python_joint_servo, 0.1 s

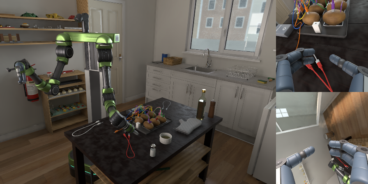R joints -3 28 117 54 -58 155, 672 -32 1223, 56 64 -52, -39 -36 -85, 34, tips 0 -26 129, 12 24 131, -12 25 131. L joints 41 18 77 133 94 12, 296 596 816, -76 -8 -64, 15 94 -30, 34, tips 0 26 129, 12 -25 131, -12 -25 131. Torso joints 593. Base. Camera 1423 1115 1549, -87 -37 -32, -40 92 2
right.servo_j([-0.044, 0.491, 2.042, 0.946, -1.018, 2.704])
right.gripper.move(0.034)
right.move_thumb(0.000, -0.026, 0.129)
right.move_index(0.012, 0.024, 0.131)
right.move_middle(-0.012, 0.025, 0.131)
left.servo_j([0.718, 0.316, 1.339, 2.318, 1.640, 0.206])
left.gripper.move(0.034)
left.move_thumb(0.000, 0.026, 0.129)
left.move_index(0.012, -0.025, 0.131)
left.move_middle(-0.012, -0.025, 0.131)
torso.move(0.593)
base.move(0.000, 0.000, 0.000)

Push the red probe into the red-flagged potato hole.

right.move_index(0.012, 0.024, 0.130)
right.move_middle(-0.012, 0.026, 0.131)
left.servo_j([0.731, 0.348, 1.302, 2.376, 1.685, 0.234])
left.move_thumb(0.000, 0.027, 0.129)
